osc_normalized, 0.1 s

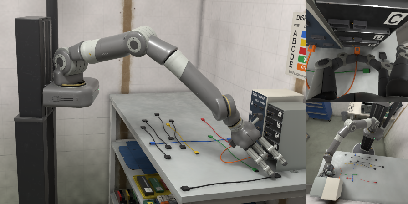R 859 -265 41, 64 20 -74, 30 -95 0, 0, tips 0 -13 154, 30 115 165, 0 9 157, -30 114 166. Base. Camera 432 -1663 613, 0 97 -26, 100 2 5

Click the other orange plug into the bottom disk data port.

[-0.029, -0.009, 0.012, 0.000, 0.000, 0.000, 1.00, 0.000, -0.007, 0.001, 0.000, 0.000, 0.000, 0.000, 0.007, 0.004, 0.000, 0.000, 0.000, 0.000, 0.000, 0.000]
